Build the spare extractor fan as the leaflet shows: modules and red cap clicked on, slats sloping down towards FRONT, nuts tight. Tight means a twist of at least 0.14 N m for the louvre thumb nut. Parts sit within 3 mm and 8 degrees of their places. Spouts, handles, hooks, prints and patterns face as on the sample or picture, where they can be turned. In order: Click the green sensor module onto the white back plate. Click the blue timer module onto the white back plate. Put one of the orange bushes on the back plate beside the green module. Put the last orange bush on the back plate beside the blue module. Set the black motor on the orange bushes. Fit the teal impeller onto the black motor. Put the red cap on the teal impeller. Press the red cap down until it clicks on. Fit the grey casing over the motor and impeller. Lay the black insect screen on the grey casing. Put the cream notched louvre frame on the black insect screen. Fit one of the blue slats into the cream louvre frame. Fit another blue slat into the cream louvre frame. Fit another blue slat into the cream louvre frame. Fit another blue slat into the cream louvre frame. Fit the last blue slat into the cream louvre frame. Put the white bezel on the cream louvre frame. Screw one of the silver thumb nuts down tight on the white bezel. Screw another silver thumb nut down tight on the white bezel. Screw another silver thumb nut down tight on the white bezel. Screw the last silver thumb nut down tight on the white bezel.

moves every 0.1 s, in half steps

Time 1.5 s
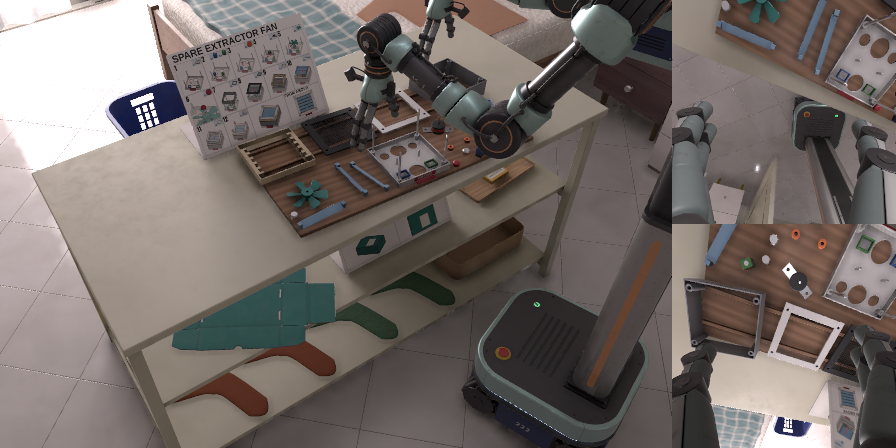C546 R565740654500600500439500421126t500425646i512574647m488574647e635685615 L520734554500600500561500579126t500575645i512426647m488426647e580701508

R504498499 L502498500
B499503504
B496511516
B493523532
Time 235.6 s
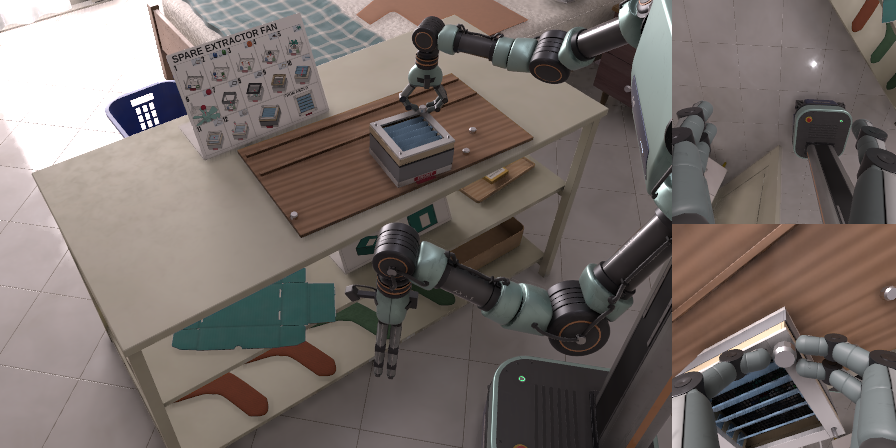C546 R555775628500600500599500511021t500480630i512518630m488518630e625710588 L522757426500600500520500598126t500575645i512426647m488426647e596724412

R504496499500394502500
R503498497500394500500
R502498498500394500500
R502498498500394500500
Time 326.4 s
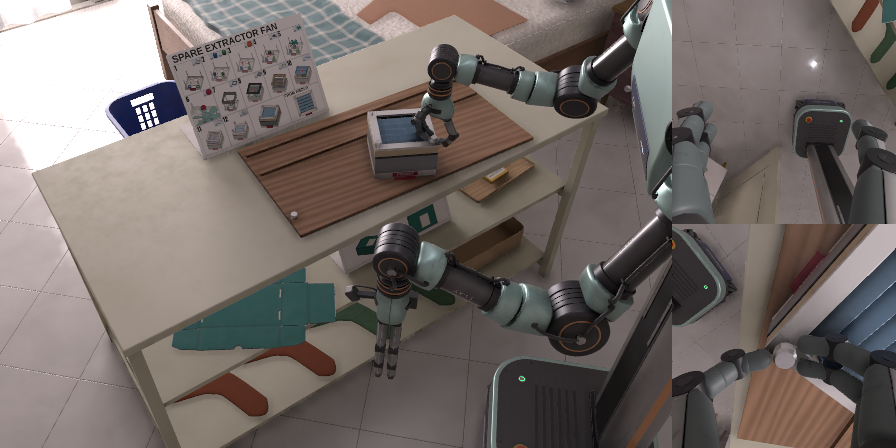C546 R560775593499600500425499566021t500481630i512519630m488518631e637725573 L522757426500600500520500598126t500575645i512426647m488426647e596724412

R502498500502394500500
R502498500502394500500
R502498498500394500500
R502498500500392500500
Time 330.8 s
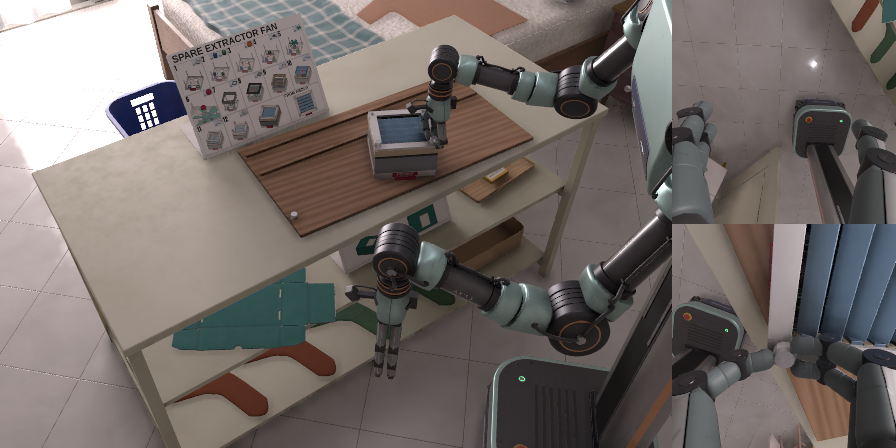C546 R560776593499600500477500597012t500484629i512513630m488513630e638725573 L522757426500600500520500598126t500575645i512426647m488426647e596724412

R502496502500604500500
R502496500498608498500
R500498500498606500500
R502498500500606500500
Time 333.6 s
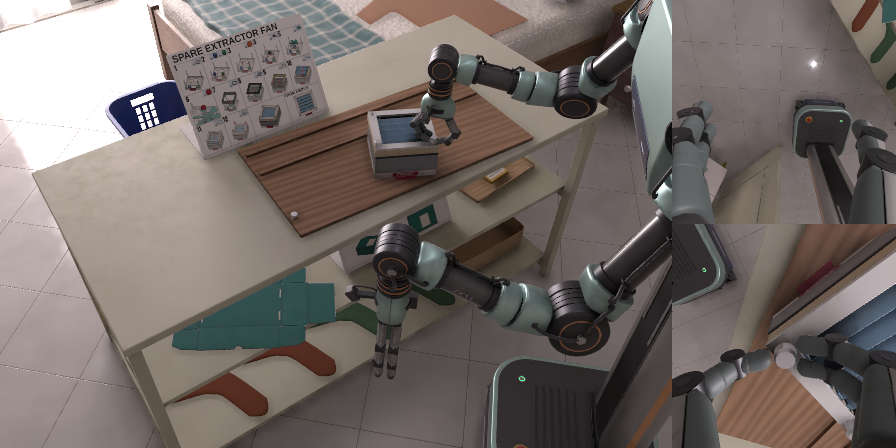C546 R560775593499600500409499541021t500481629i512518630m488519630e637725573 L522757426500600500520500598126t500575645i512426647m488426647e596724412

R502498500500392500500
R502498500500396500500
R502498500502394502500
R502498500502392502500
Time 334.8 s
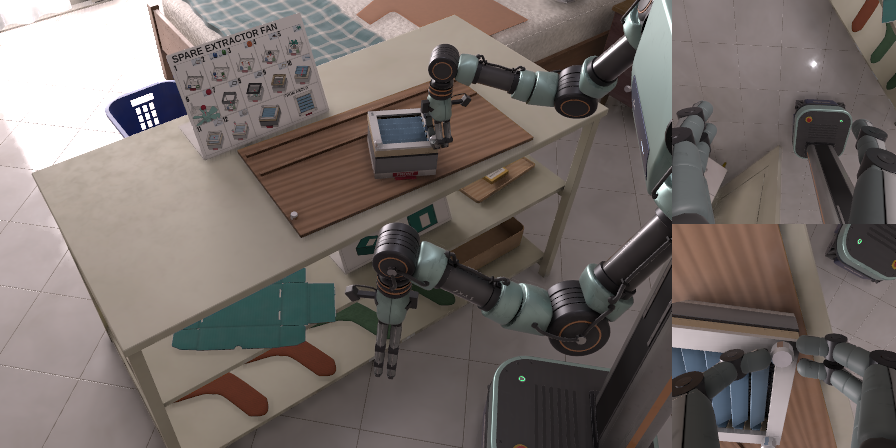C546 R560775593499600500527500404021t500480630i512518630m488519630e638725573 L522757426500600500520500598126t500575645i512426647m488426647e596724412

R502498498502394500500
R502500498500394500500
R502502498500400500500i500496500m500496500
R502500500500438502500m500495500
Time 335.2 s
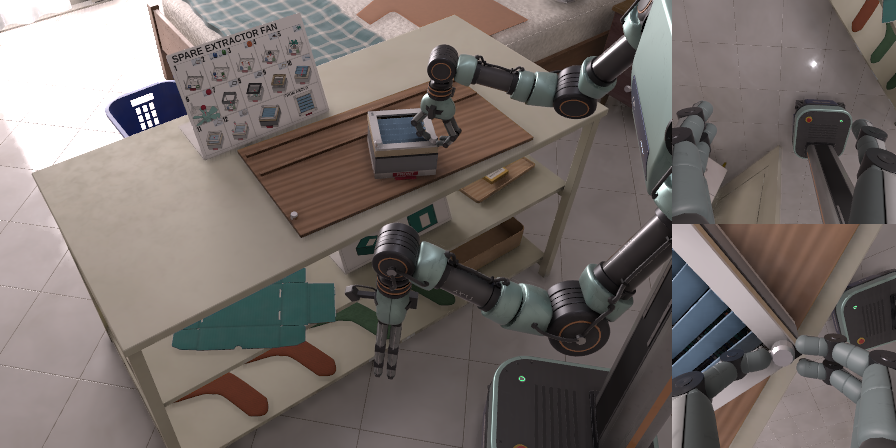C546 R560776593499600500589500454020t500480629i512517630m488517630e637725573 L522757426500600500520500598126t500575645i512426647m488426647e596724412

R502498500500478502500i500496500
Ri500495500m500495500
Rm500495500
Rt500503499i500498499m500498499
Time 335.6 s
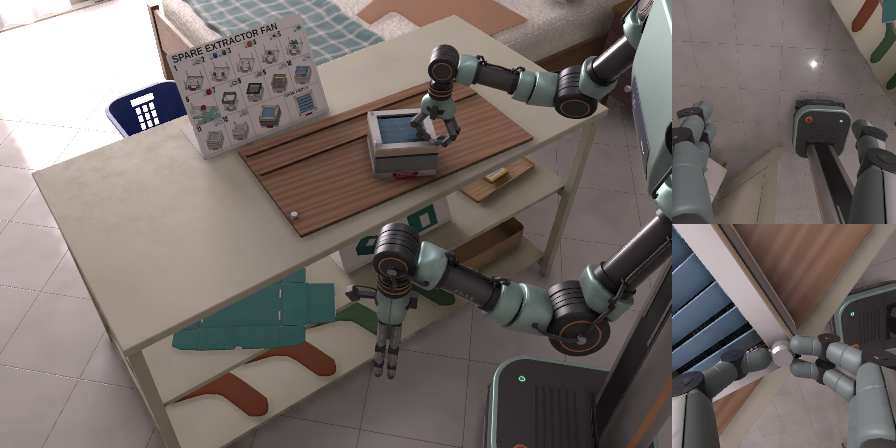C546 R560776593499600500591501458015t500481630i512513631m488511630e638725573 L522757426500600500520500598126t500575645i512426647m488426647e596724412

Rt500509496i500495497m500495497
Rt500511494i500493495m500495496
Rt500508496i500494497m500497498
Rt500510495i500490495m500494497
Rt500511494i500488494m500493496
Rt500512493m500492496
Rt500513493i500487493m500492496
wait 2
R504498499
hold
Ri500486493m500491496
Rt500515491i500484491m500490495
Rt500517490i500483490m500489494
R504500499t500517489m500489493
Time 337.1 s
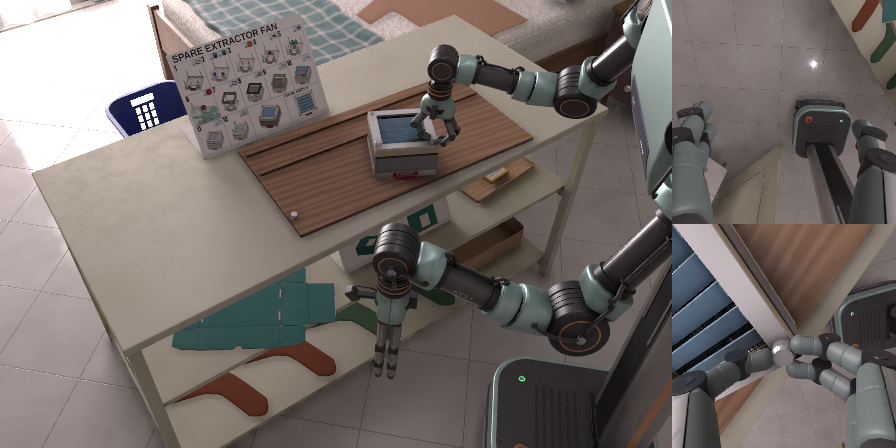C546 R560776593499600500591501458011t500484629i512514631m488509629e637725573 L522757426500600500520500598126t500575645i512426647m488426647e596724412

R504500499500524500500t500518489i500482489m500488493
R504500499500568500500
R502500500500600500500
R502500500500610500500
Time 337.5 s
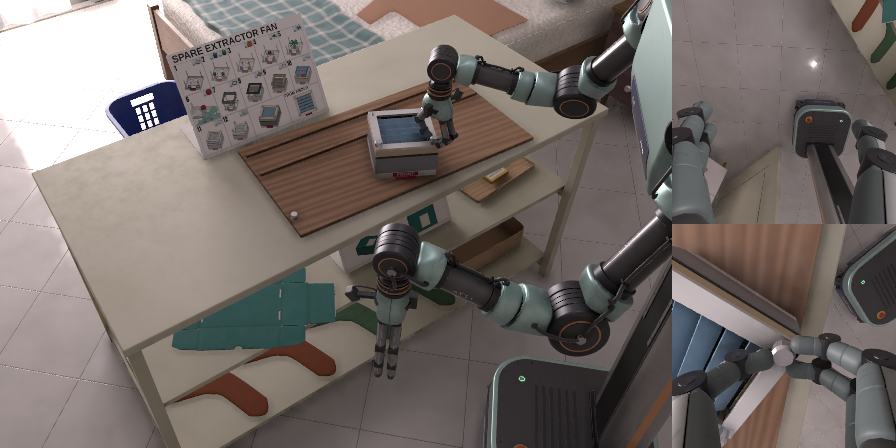C546 R560776593499600500566500425011t500484629i512514631m488509629e637725573 L522757426500600500520500598126t500575645i512426647m488426647e596724412

R504500501498614500500
R504500501498614500500
R504500501500612500500
R504500501500612500500
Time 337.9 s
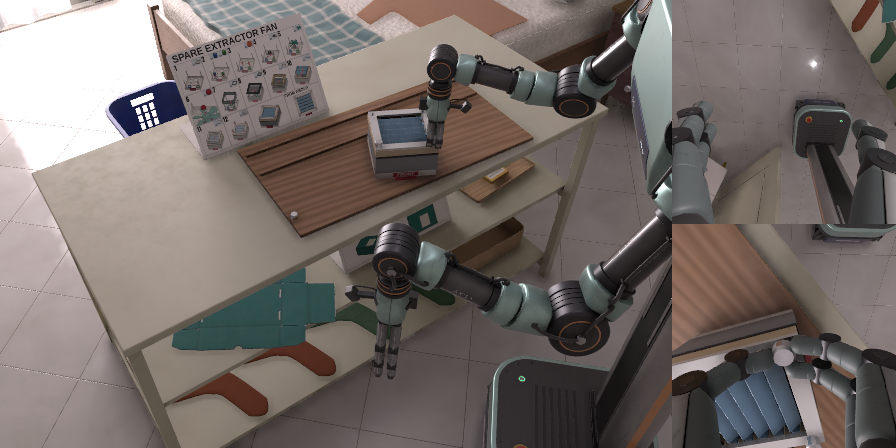C546 R560776594499600500477500403011t500484629i512514631m488509629e637725573 L522757426500600500520500598126t500575645i512426647m488426647e596724412

R504498499500610500500
R504498499500610500500
R504500499500614500500
R504500499498612500500
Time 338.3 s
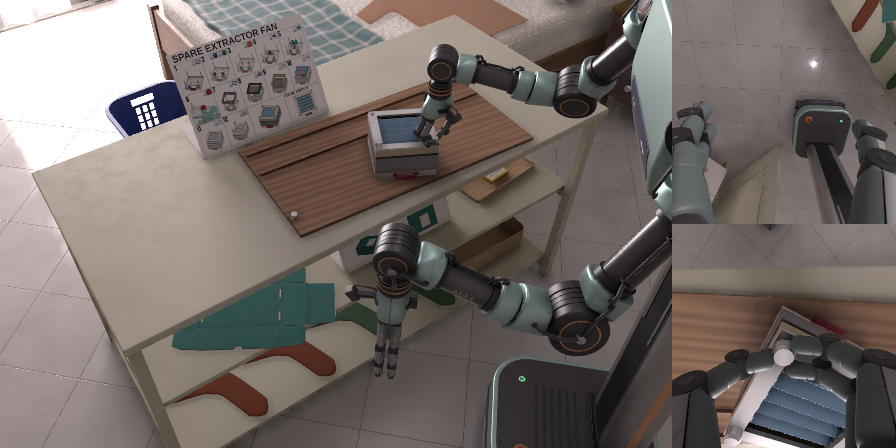C546 R560776594499600500419499441010t500484629i512514631m488509629e637725574 L522757426500600500520500598126t500575645i512426647m488426647e596724412

R504498499498612500500
R504498499500610500500
R504498499500614500500
R503498497500612500500
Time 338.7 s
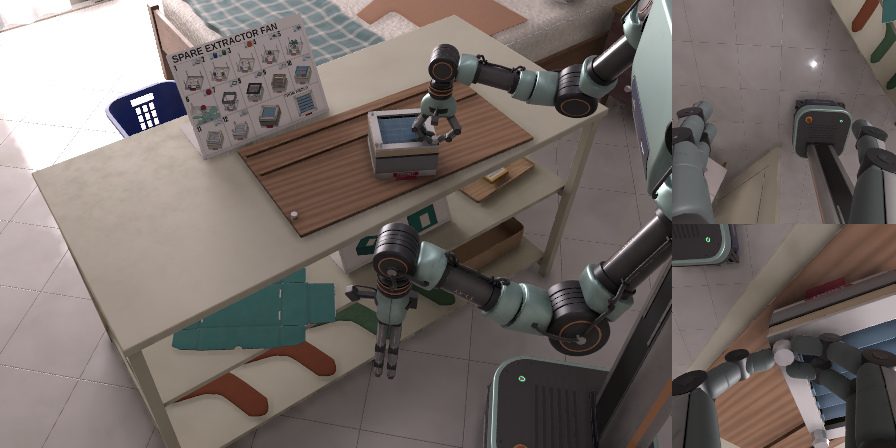C546 R560776594499600500402499520010t500484629i512514631m488509629e638725574 L522757426500600500520500598126t500575645i512426647m488426647e596724412

R503498497500612500500i500481488
R503498497498610500500
R503498497498614500500
R503498497498614498500
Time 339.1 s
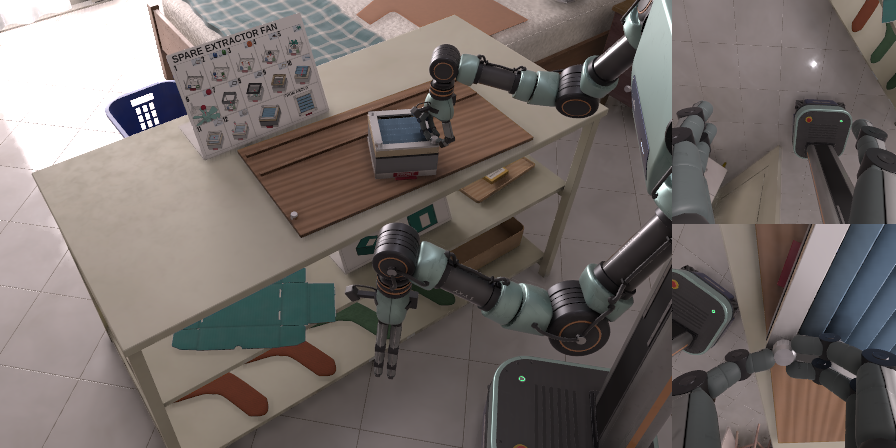C546 R561776594499600500458499591010t500484629i512514631m488509629e639725574 L522757426500600500520500598126t500575645i512426647m488426647e596724412

R502498498498610498500
R502498498500612500500
R502498498500612500500
R502498498498614500500
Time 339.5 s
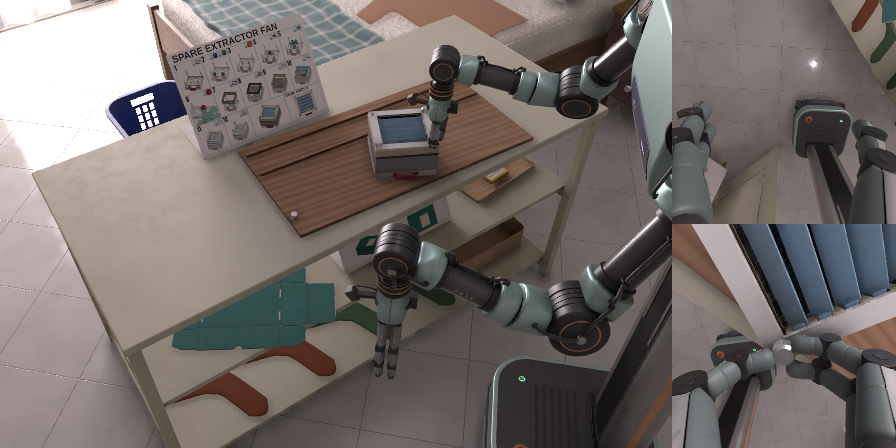C546 R561776593499600500539500592010t500484629i512514631m488509629e638725573 L522757426500600500520500598126t500575645i512426647m488426647e596724412

R502498498498612500500
R502498498498612500500
R500498500498614500500
R500498500498610500500
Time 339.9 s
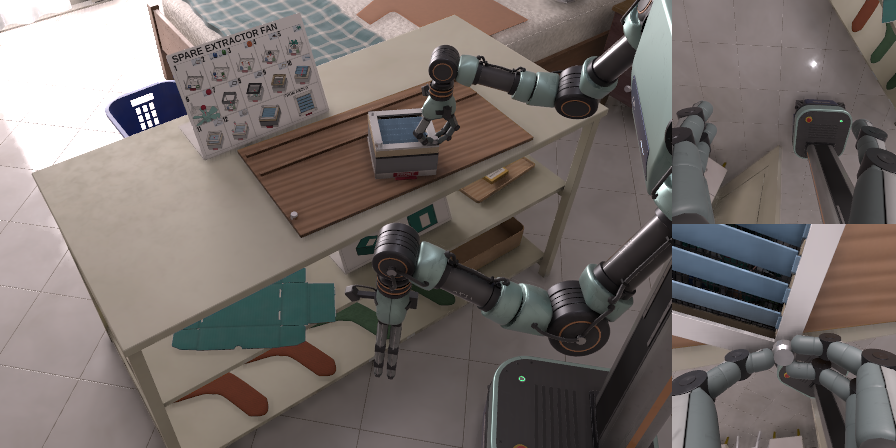C546 R560776593499600500594501534010t500484629i512514631m488509629e638725573 L522757426500600500520500598126t500575645i512426647m488426647e596724412

R502498500500586500500
R502498500500544500500t500516490i500482488m500490494
Rt500515491
Rt500512493i500485490m500493496
hold
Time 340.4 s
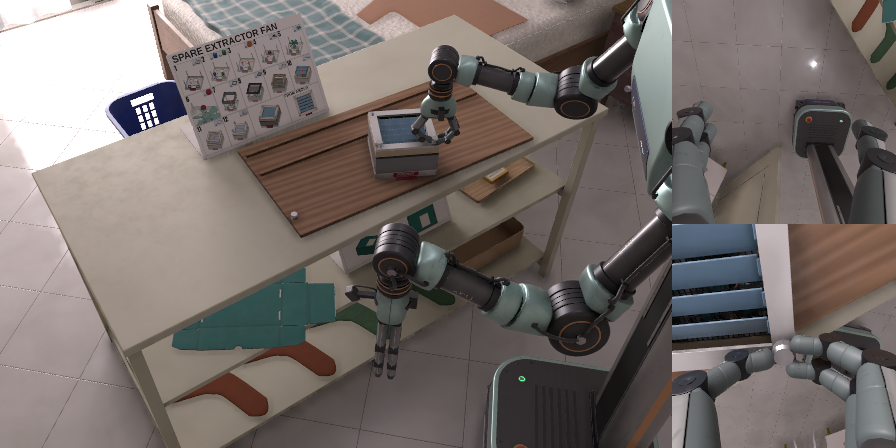C546 R560776593500600500600500505011t500484629i512514631m488509630e638725573 L522757426500600500520500598126t500575645i512426647m488426647e596724412

Rt500506497i500492496m500496498
Rt500501500i500499500m500499500
Rt500499500i500501500m500501500
Rt500497500i500503500m500503500
Rt500496500i500504500m500504500
Rt500496500i500505500m500504500
Rt500498499i500503500
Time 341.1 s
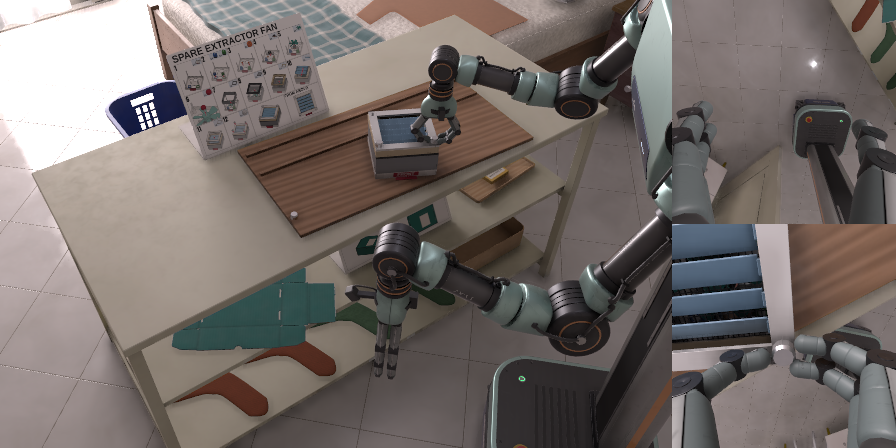C546 R560776593499600500600501505019t500479630i512518631m488513630e638725573 L522757426500600500520500598126t500575645i512426647m488426647e596724412

Rt500500499m500505500
Rt500501500
Ri500500499
R502496502500478500500t500501500
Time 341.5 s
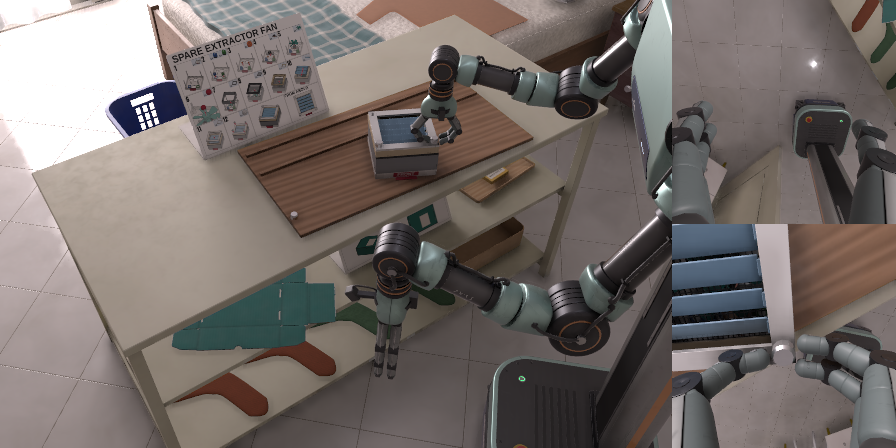C546 R560776593499600500600501505022t500479629i512519631m488517630e638725573 L522757426500600500520500598126t500575645i512426647m488426647e596724412

R503494503500436500500t500501500m500501500
R503494503500404500500m500501501
R502496502500394502500
R502498500500394502500
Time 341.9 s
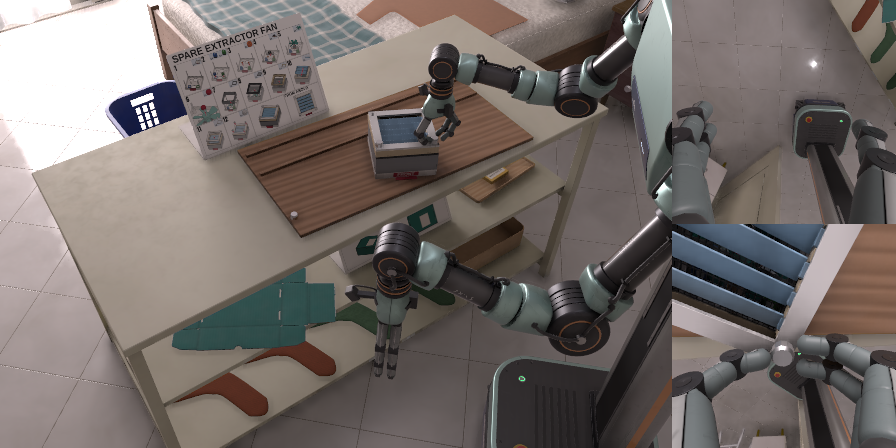C546 R561775594499600500579501561021t500480629i512519630m488518631e638725574 L522757426500600500520500598126t500575645i512426647m488426647e596724412

R504498499502394500500
R502498500502394500500
R502498500500392500500
R502498500500394500500
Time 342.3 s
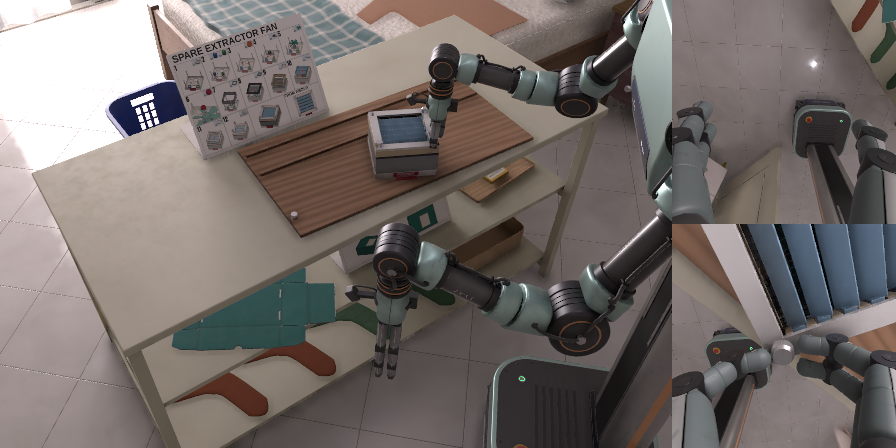C546 R561775594499600500513500599022t500480629i512519630m488518631e638725574 L522757426500600500520500598126t500575645i512426647m488426647e596724412

R502498500500394502500
R502498500500394502500
R502498500502394500500
R502498500502394500500
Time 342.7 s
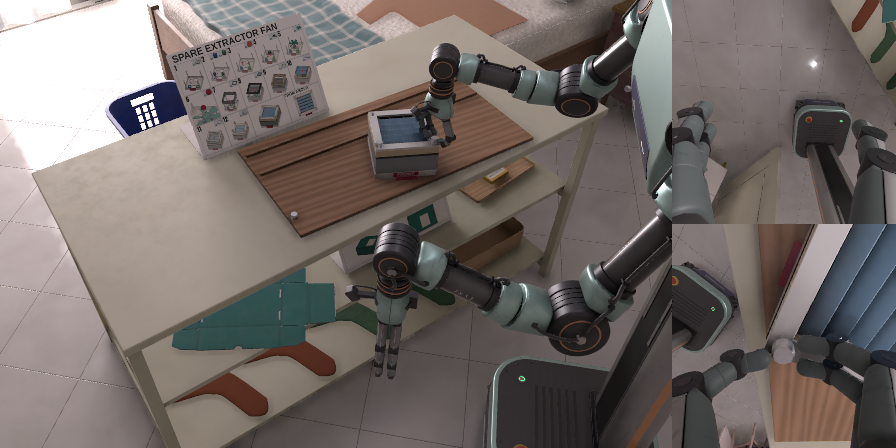C546 R561775594499600500447500585022t500480629i512519630m488518631e638725574 L522757426500600500520500598126t500575645i512426647m488426647e596724412

R502498500500394500500
R502500502500396500500
R502502500500396502500
R502502500500416502500t500505500i500495500m500495500
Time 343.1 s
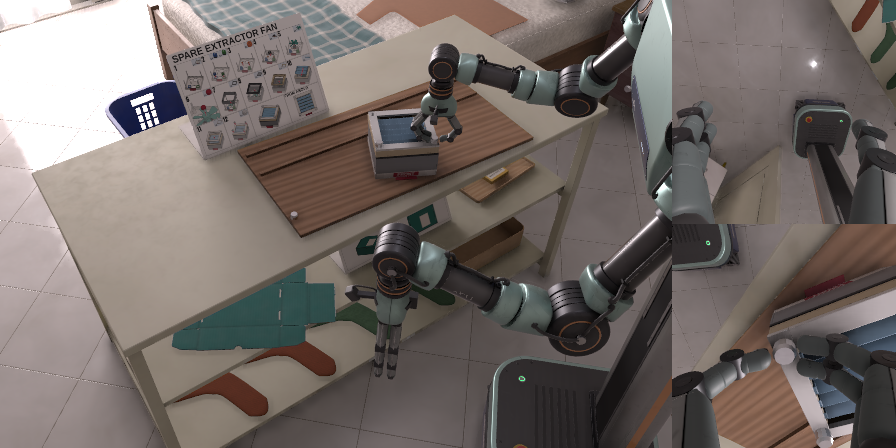C546 R561775594499600500403499523022t500480629i512519630m488518631e638725574 L522757426500600500520500598126t500575645i512426647m488426647e596724412

R502500500500458500500
Rm500495500
Rt500499500i500501500m500495500
Rt500505496i500495497m500495497
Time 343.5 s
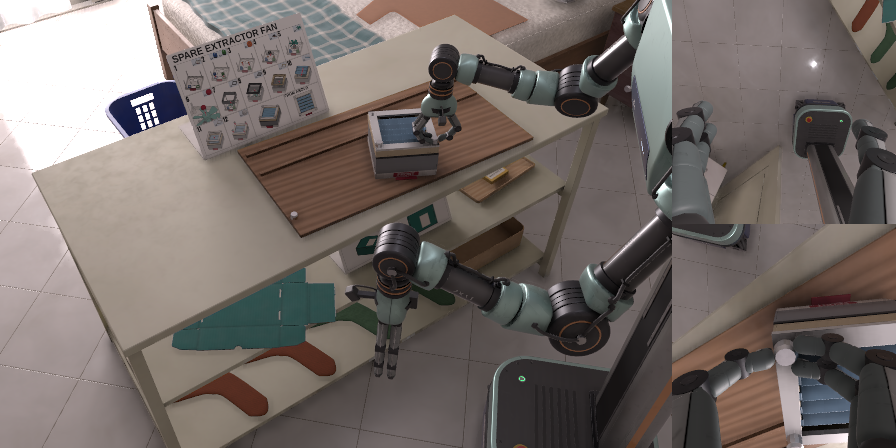C546 R561776594499600500400499495014t500483630i512516631m488513631e638725574 L522757426500600500520500598126t500575645i512426647m488426647e596724412

Rt500512492i500489494m500491494
Rt500515491i500487493m500490493
Rt500511494i500490495m500494496
Rt500512494i500488495m500493497
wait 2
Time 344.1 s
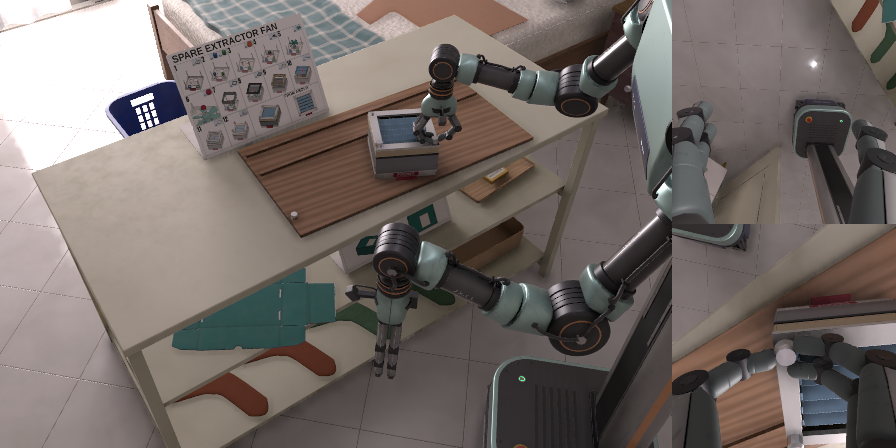C546 R561776594499600499400499495010t500485629i512516631m488510629e638725574 L522757426500600500520500598126t500575645i512426647m488426647e596724412

hold
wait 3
R502498498502544500500
R503498497500588500500t500513491i500485492m500492496
R503498497500606500500t500515490i500484491m500491495
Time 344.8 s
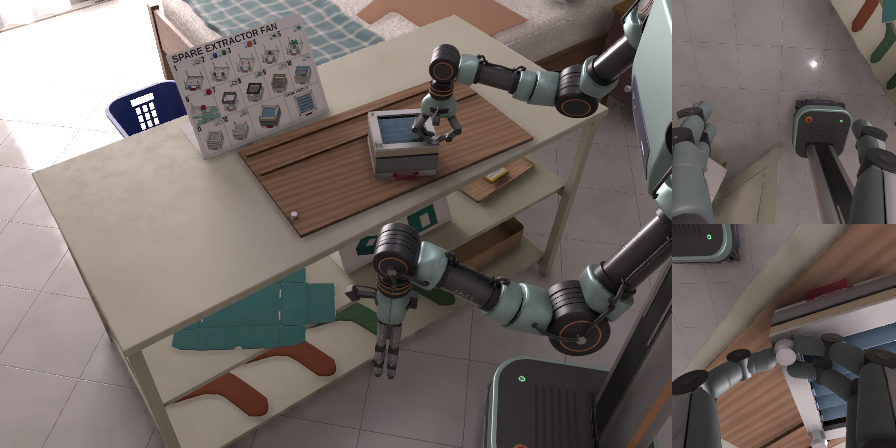C546 R561776594499600500404499527010t500485629i512516631m488510629e638725574 L522757426500600500520500598126t500575645i512426647m488426647e596724412

R504498499500606498500t500517489i500482490m500489494
R504498499500608500500t500514491i500485492m500492496
R504498499500608500500t500512493i500486493m500494497
R504498499498610500500
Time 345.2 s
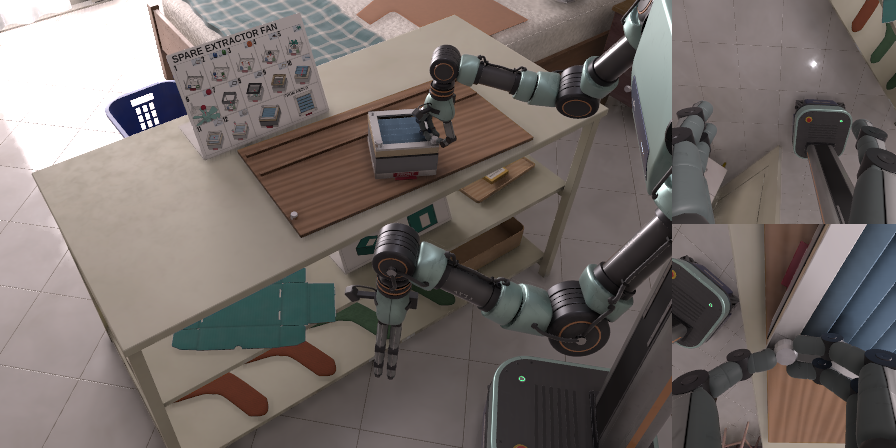C546 R561776593499600500451499587010t500485629i512515631m488509630e639725574 L522757426500600500520500598126t500575645i512426647m488426647e596724412

R502498500498610500500i500486492
R502498500500608498500
R502498500500602498500t500514491i500485491m500493496
R502498500500564500500t500515489i500484490m500492495
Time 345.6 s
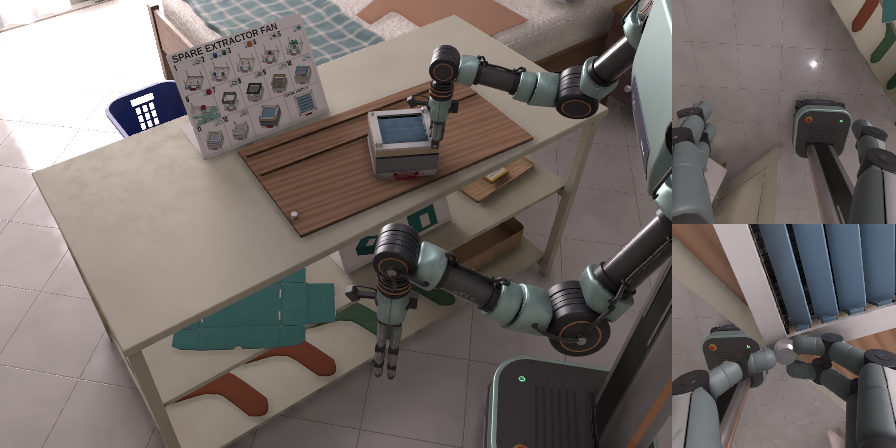C546 R561776593500600500526500596010t500485629i512515631m488509630e638725573 L522757426500600500520500598126t500575645i512426647m488426647e596724412

Rt500517488i500482489m500490495
R502498500500498500500
hold
hold
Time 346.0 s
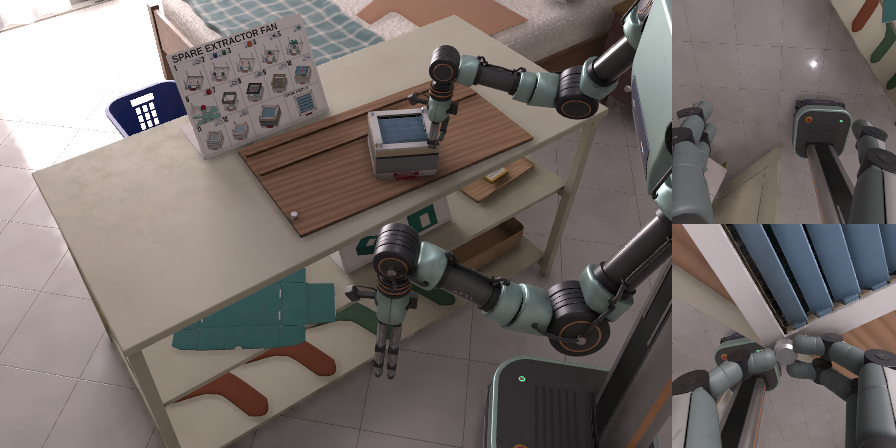C546 R561776593500600500534500594010t500485629i512515631m488509630e638725573 L522757426500600500520500598126t500575645i512426647m488426647e596724412

hold
hold
R502498500500512500500
R502498500500524500500
R502498500500528500500
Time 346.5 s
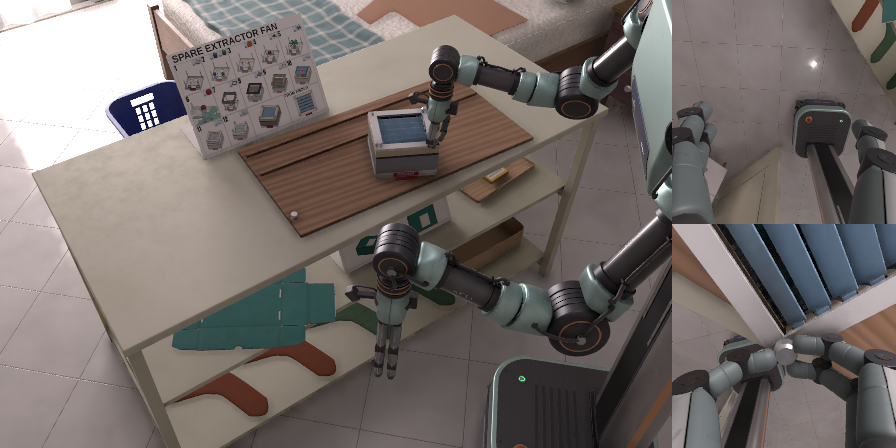C546 R561776593500600501539500592010t500485629i512515631m488509630e638725573 L522757426500600500520500598126t500575645i512426647m488426647e596724412

R502498500500496500500
R502498500500484500500
hold
hold
Ri500481488m500492496
